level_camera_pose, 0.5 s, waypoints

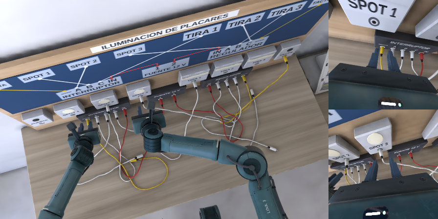R -65 1065 303, -17 70 70, 97 0 23, 32. L -308 1162 259, -16 72 68, 97 0 23, 24. Base. Camera 1269, 0 96 27, 100 0 0
R484766326483570570597500523032 L423790315484572568597500523024 B500500500

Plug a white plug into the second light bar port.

R506766328483570569597500523044 L431778307498572570600500503045 B499500500
